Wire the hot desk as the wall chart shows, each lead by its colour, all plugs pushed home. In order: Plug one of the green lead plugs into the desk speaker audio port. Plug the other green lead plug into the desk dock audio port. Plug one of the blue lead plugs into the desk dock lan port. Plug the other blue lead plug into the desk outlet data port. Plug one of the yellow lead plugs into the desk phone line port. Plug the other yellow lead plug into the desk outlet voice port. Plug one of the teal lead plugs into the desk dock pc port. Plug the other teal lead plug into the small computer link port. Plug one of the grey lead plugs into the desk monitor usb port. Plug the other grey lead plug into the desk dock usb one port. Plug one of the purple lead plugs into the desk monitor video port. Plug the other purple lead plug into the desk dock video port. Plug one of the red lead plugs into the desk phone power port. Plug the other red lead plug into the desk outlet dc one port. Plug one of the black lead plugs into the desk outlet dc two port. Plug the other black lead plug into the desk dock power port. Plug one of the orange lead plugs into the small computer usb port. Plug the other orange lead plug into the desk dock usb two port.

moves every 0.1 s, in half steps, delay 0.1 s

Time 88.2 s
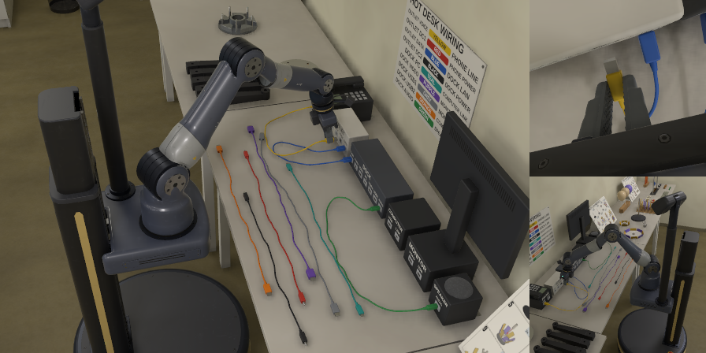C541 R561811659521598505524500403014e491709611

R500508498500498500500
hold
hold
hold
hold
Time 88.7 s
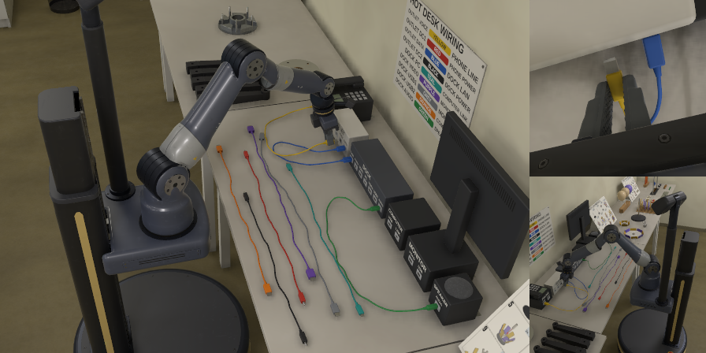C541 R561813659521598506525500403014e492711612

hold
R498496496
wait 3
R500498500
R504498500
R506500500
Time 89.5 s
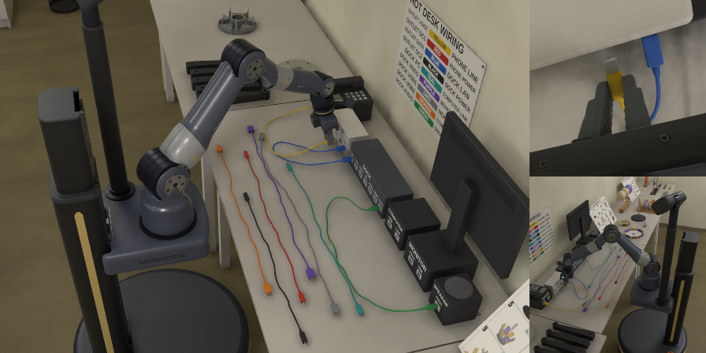C541 R561813659521598506525500403014e492711612

R508500500
R508498502
R508498502
R510498500
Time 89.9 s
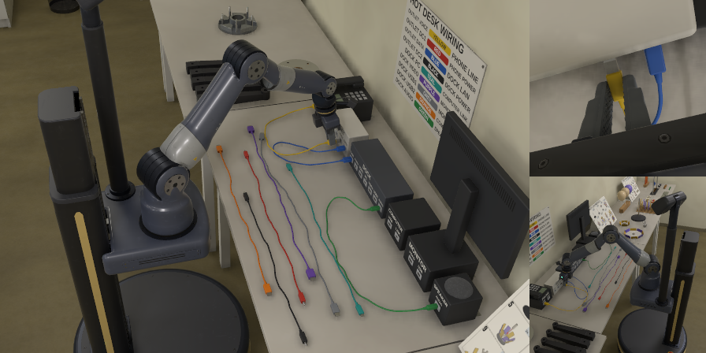C541 R563813659521598506525500403014e493712612

R510498500
R510498502
R512498502
R514498502
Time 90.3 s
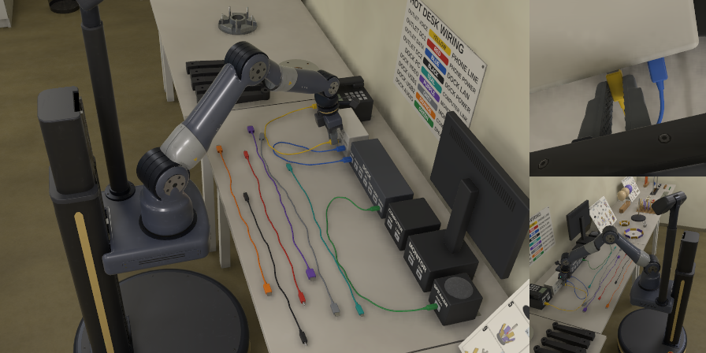C541 R565813660520598505525500403014e494713613

R514498502
R518498504
R520500504
R520500504
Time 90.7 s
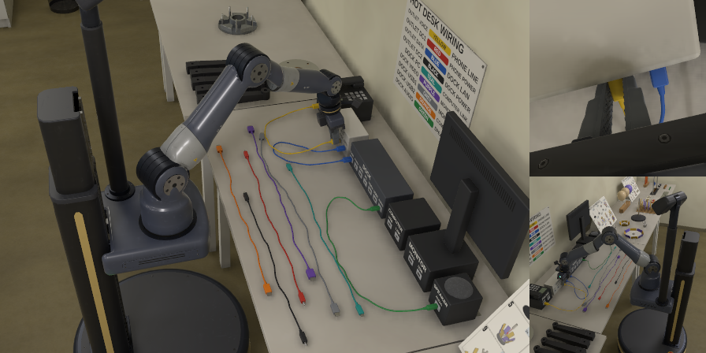C541 R567813660520598505525500403014e495715613

R522500504
R526500506
R502500500502500498500
R502500500502500494500
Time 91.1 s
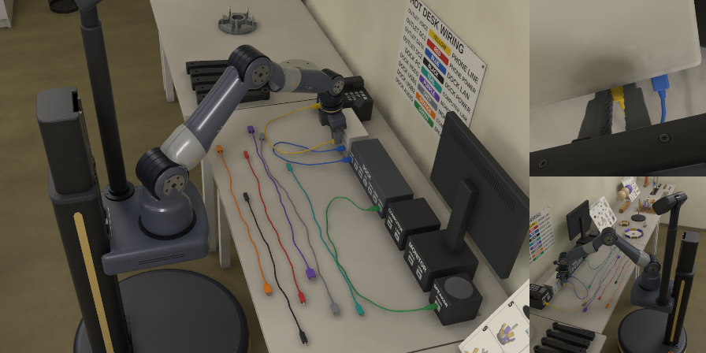C541 R567813660518598504525500403014e497716613

hold
hold
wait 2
R500498498502500496500
R498498498
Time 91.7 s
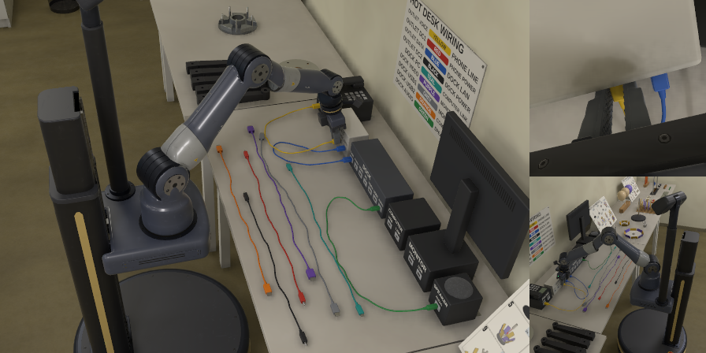C541 R567813660519598505525500403014e496715613

hold
R498498498
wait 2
R498498498500500500510
R498498498500500500507
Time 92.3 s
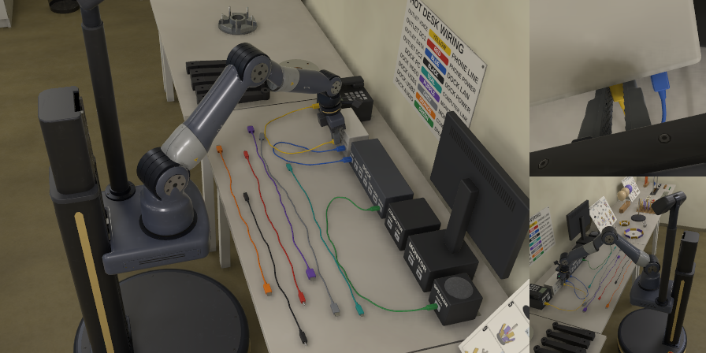C541 R567813660521598505525500403014e495714613

hold
hold
R494492496500498500500
R488484494500496500500
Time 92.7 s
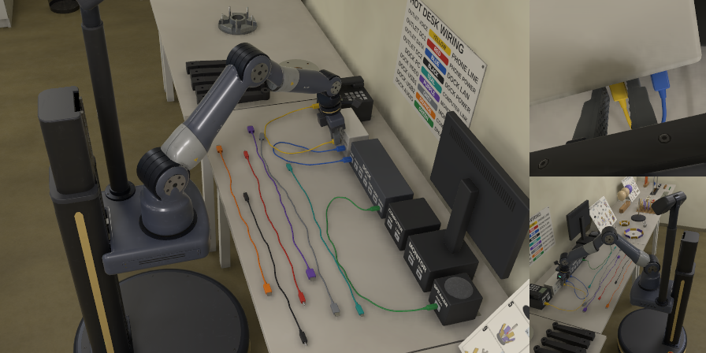C541 R567813660521598505525500403021e495714613

R478474490500488500500
R466466483500474500500
R458466475500462498500
R453474467502452498500
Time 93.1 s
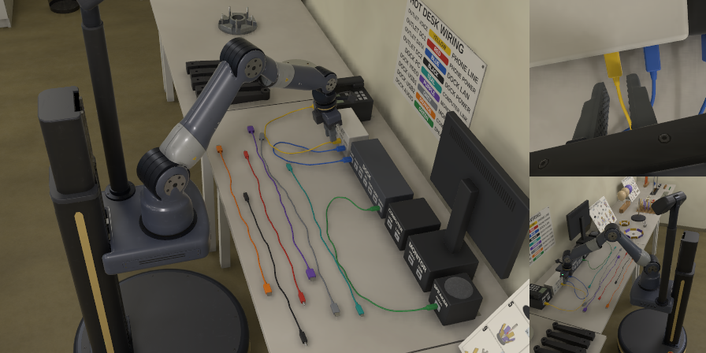C541 R561808658520598508539500408021e491709610

R453484463502448500500
R453488461500444500500
R453492463500444498500
R453496463500444498500
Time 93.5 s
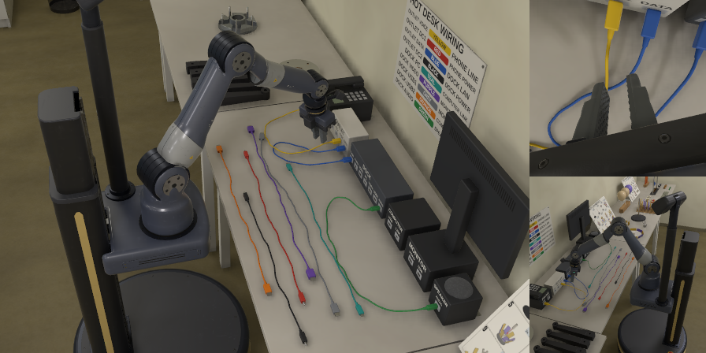C541 R551804650516597516572500430021e484700602

R455498463500444500500
R455500461500444500500
R453500461502442500500
R453500463502444500500
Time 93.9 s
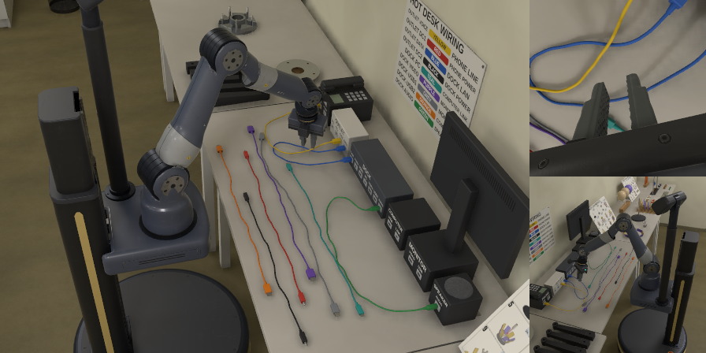C541 R541804642509597523594500466021e480695596

R455502463500444500500
R455506463500444500500
R459512467500446500500
R465518471500450500500
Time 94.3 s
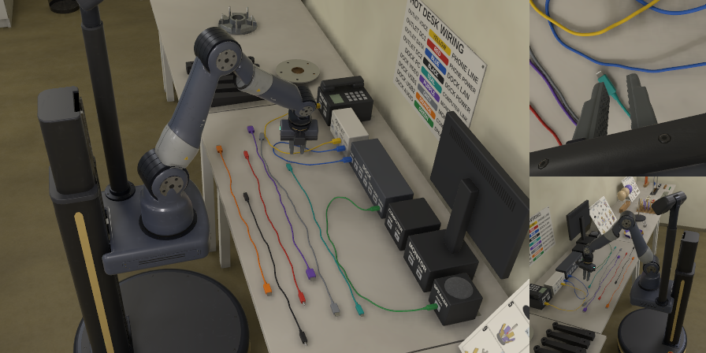C541 R532805635498597525600500507021e477692591

R476522480500460502500
R488520490500474502500
R496514496500486500500
hold
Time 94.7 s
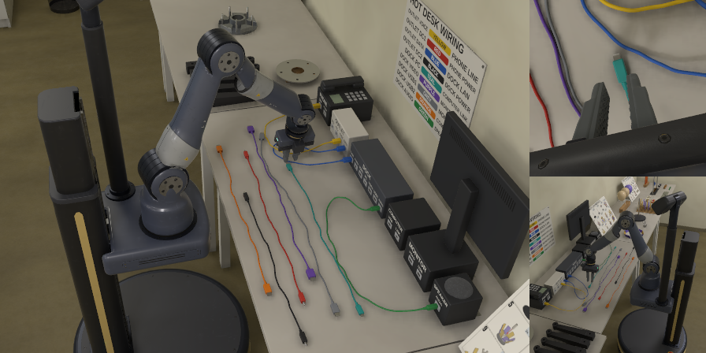C541 R527810631491597524595501532021e478693590

hold
hold
R502512502502502500500
R504524504
R502534506500502500500
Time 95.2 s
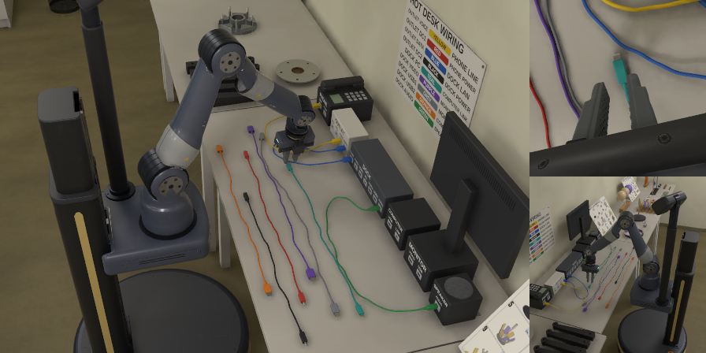C541 R527811632491597524594500533021e480694591

R500536508
R498528506
R498518504
hold
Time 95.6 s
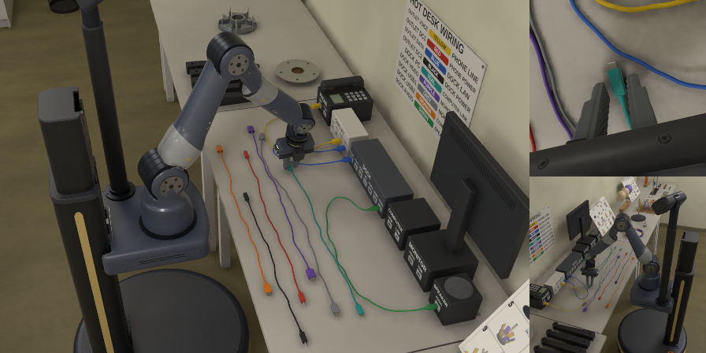C541 R528818633491597524595500532021e484697594

hold
hold
R500500498500502500479
hold
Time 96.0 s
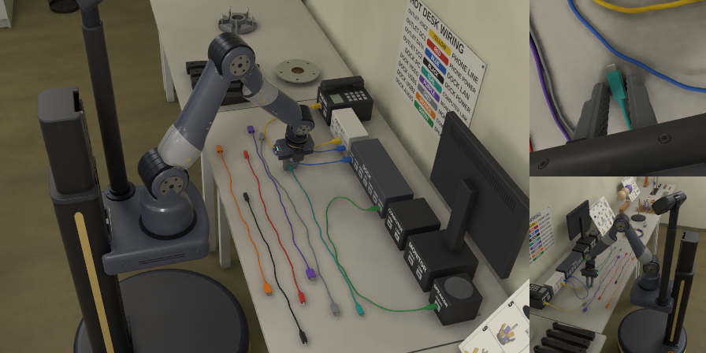C541 R528819633491597524595500532021e485697594

hold
hold
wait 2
R498492500
R498482500502502500500
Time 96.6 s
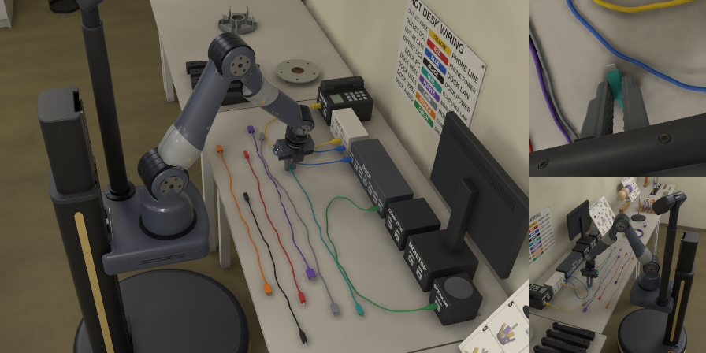C541 R528819633492597524595500532012e485697594

R500466498502506500500
R504450496500510500500
R514446490500520500500
R528452482500532500500
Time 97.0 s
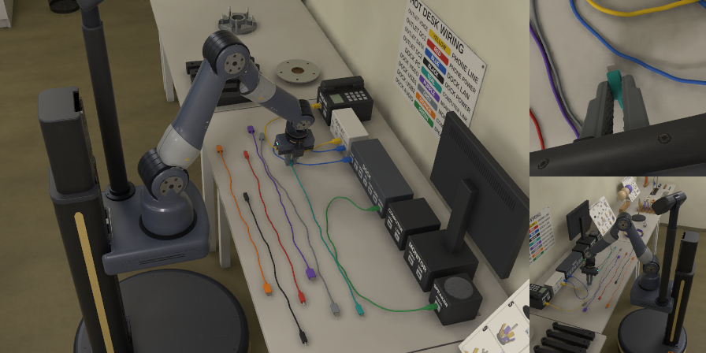C541 R528813633493596525596500527012e481694592

R543466471500544500500
R555478465502556500500
R563486461502560500500
R565492459500562500500
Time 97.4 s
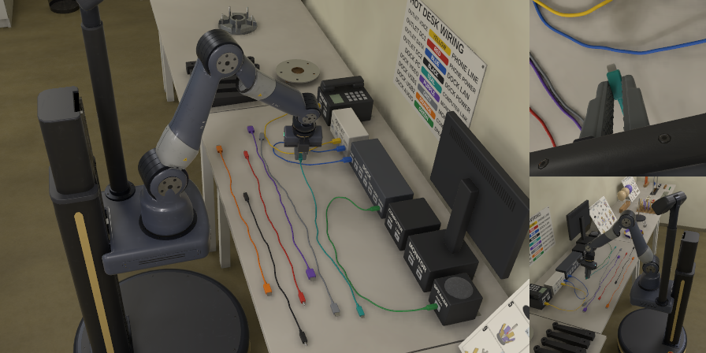C541 R537805628501596527600500496012e478692588

R565498461500560500500
R563498461500560500500
R563498461500562498500
R563500461500562498500
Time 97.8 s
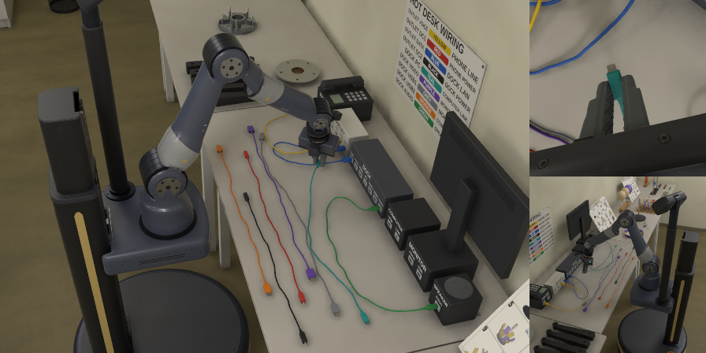C541 R551804620512596524588501452012e482693585

R563502461500560500500
R565504461502560500500
R559510465502558498500
R553516469500552498500
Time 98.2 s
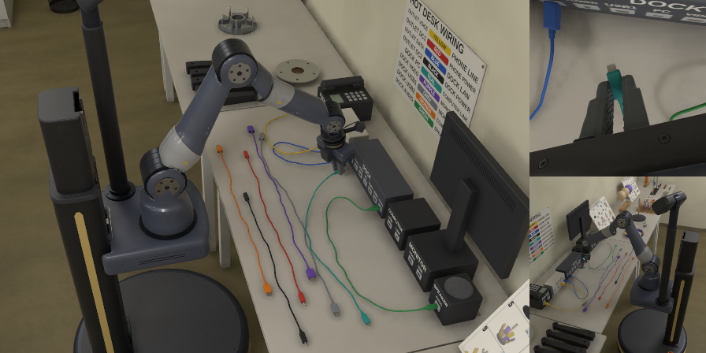C541 R565805611522596516557501418012e488697584

R542522479500540500500
R528530492500526500500
R516528500500516498500
R510520502500510498500
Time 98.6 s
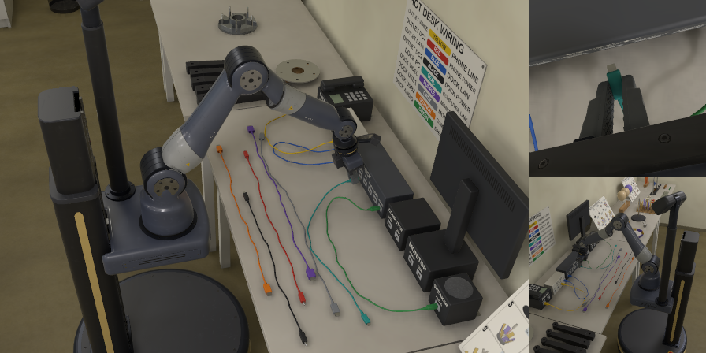C541 R575810607526596509530501404012e495702585

R504512500
hold
R500498500500500500500
R498498500
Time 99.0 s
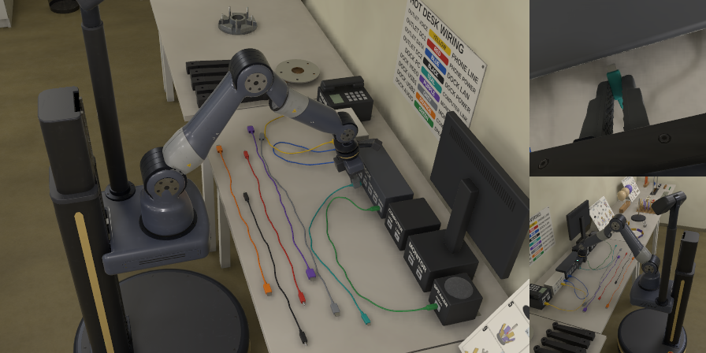C541 R576814607527596507525500403012e497704586

hold
hold
hold
R502498500
R504498500500502500500
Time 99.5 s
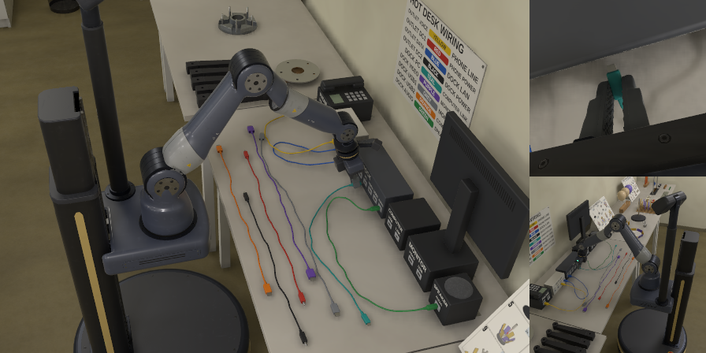C541 R576813607527596507525500403012e497704586

R504500502
R502500502
R506498502
R508498502
